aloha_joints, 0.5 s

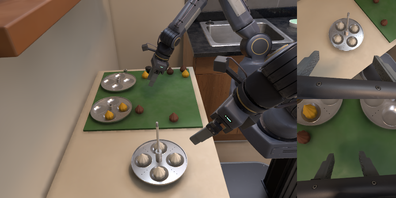R joints 4 32 14 107 -60 30 46, 538 -162 94, 43 5 -90, 12 -99 0, 49. L joints 20 -8 -12 102 17 66 -82, 382 370 283, 44 -37 -82, -64 -77 0, 110. Torso joints 535. Base. Camera 496 783 659, 5 -81 -58, -100 -2 -6
[0.356, -0.131, -0.214, 1.774, 0.295, 1.153, -1.427, 1.00, 0.065, 0.558, 0.250, 1.870, -1.046, 0.517, 0.801, 0.45, 0.535, 0.000, 0.000, 0.000]

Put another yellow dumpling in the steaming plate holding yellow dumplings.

[0.356, -0.131, -0.214, 1.773, 0.295, 1.152, -1.426, 1.00, 0.209, 0.283, 0.154, 2.195, -1.083, 0.351, 0.796, 0.45, 0.535, 0.000, 0.000, 0.000]
